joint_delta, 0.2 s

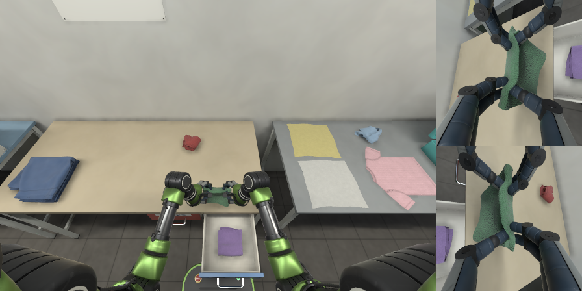R joints -13 -6 107 22 -103 1, 471 -40 938, 51 46 -73, 82 1 58, 2, tips 0 -9 141, 12 9 145, -12 12 145. L joints -12 -6 107 22 -104 0, 471 47 938, 52 -45 -73, -81 0 -58, 1, tips 0 8 141, 12 -10 145, -12 -12 145. Torso joints 746. Base. Head 0 52. Camera 106 -2 1746, 62 0 -78, 0 -100 0

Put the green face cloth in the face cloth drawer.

R501504494499500500498t500520489i500483492m500481491 L503504494500499498499t500482489i500518491m500520490 B457470500 E501500
